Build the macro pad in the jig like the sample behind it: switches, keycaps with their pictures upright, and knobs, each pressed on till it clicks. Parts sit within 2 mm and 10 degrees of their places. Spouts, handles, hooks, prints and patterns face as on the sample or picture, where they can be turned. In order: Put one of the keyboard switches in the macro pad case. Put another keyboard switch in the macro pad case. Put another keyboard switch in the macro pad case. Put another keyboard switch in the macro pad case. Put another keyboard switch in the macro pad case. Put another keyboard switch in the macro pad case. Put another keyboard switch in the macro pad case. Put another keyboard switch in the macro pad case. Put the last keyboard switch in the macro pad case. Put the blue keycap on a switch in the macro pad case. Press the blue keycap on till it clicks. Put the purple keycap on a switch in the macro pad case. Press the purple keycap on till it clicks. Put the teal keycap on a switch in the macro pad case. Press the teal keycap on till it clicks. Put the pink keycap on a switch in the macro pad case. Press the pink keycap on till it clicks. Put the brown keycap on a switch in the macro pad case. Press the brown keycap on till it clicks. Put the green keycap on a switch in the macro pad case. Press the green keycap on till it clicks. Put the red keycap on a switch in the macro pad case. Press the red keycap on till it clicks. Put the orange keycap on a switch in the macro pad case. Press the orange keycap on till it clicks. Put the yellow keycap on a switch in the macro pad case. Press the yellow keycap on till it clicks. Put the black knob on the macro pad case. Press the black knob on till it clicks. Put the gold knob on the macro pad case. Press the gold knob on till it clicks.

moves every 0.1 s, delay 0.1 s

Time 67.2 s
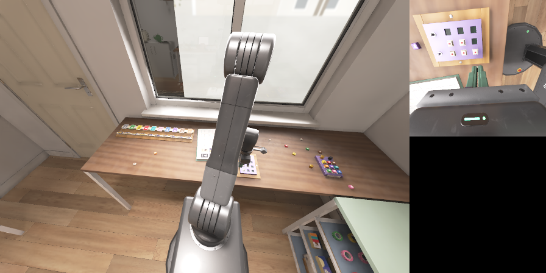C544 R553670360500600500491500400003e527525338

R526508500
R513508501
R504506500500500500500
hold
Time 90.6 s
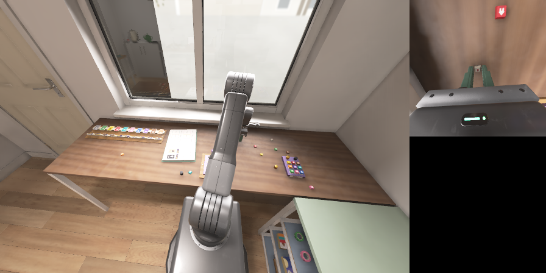C544 R564683426500600500492500400019e531557371

hold
hold
hold
hold
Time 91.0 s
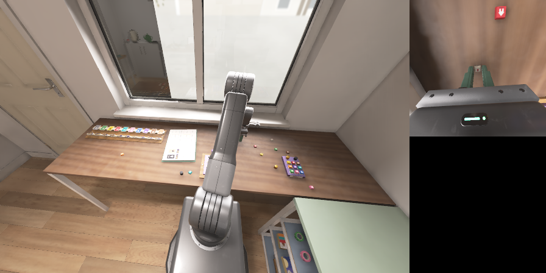C544 R564683426500600500492500400011e531557371

hold
hold
R499495499
R498490498
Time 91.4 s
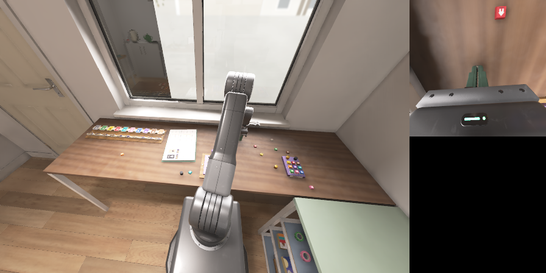C544 R564683425500600500492500400003e531557371

R494482493
R489476485
R481474475
R474478467
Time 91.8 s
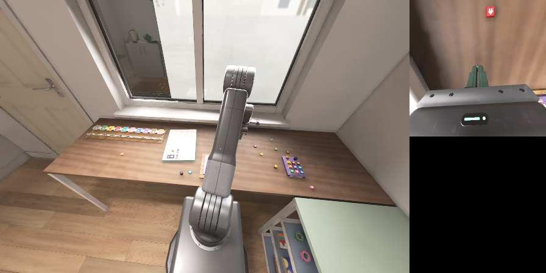C544 R561675421500600500492500400003e529551366

R470486461
R468494459
R467498459
R467499458
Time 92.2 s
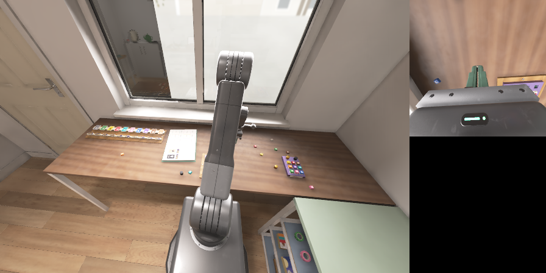C544 R548670404500600500492500400003e521538356

R468499458
R468499459500501500500
R468499459
R468500458
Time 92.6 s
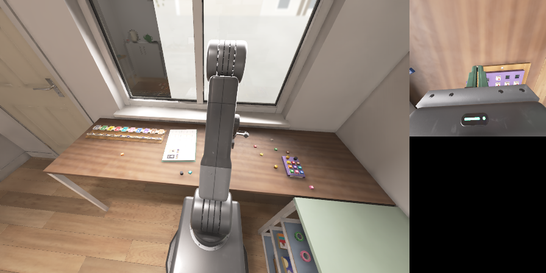C544 R533669386500600500491500400003e513530348

R470501460
R472502463
R478505471
R485508481
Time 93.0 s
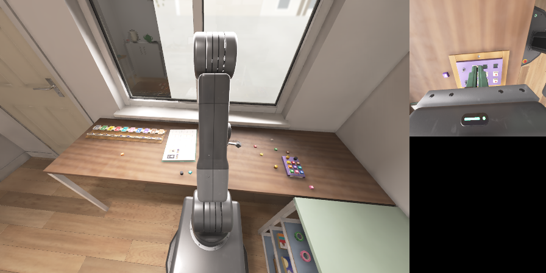C544 R521670369501600500491500400003e505525341

R493508490
R498506496
R500503499
hold
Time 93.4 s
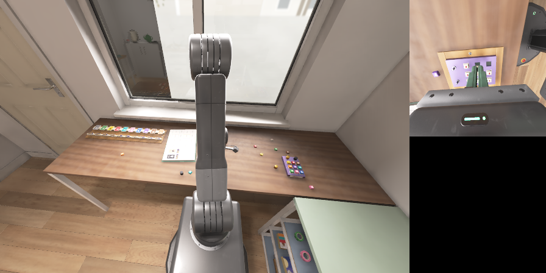C544 R518674365500600500491500400003e503526343

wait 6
R501500499
hold
hold
hold
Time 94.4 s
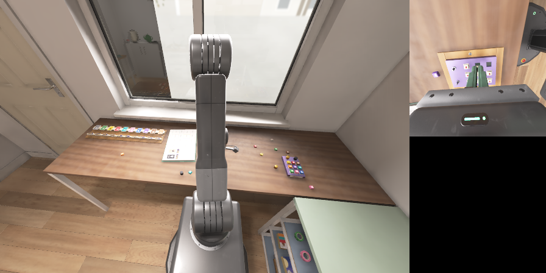C544 R518674365500600500491500400003e503526343

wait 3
R499505500
R498510500
R498510500
R499508499
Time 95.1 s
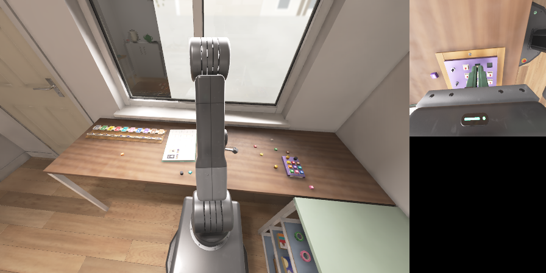C544 R518677365500600500491500400003e502529347

R500507499
R500507499
R500507500
R500507500
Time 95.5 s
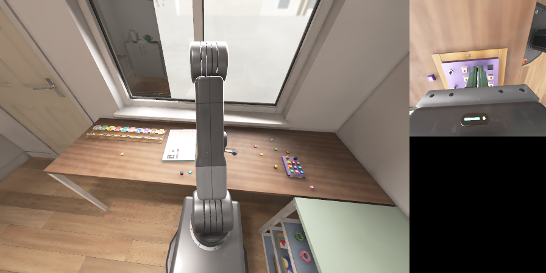C544 R517680365500600500491500400003e502531350

R500510499
R500514499
hold
hold
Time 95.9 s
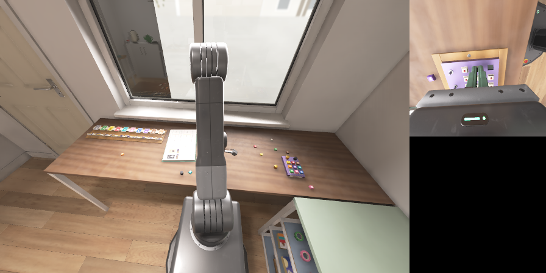C543 R518680366500600501491501400003e502532352

R500508499
R500502499
R500501499
hold
hold
